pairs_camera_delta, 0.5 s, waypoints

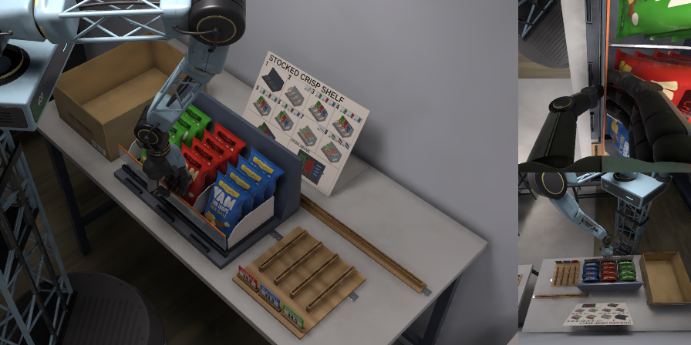R -262 48 1891, 3 61 79, 72 -56 40, 0, tips 0 -12 176, 30 9 178, 0 10 178, -30 11 177. Base. Camera 1472, 0 -70 -72

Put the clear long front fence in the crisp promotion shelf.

position x=-1 y=+8 z=+8 rotation rx=+0.3 ry=+0.2 rz=+0.2 grip=+1 thumb thumb_x=+0 thumb_y=+9 thumb_z=-4 index index_x=+0 index_y=-4 index_z=-2 middle middle_x=+0 middle_y=-6 middle_z=-3 ring ring_x=+0 ring_y=-5 ring_z=-2 | base forward=+0 left=+0 turn_left=+0.0
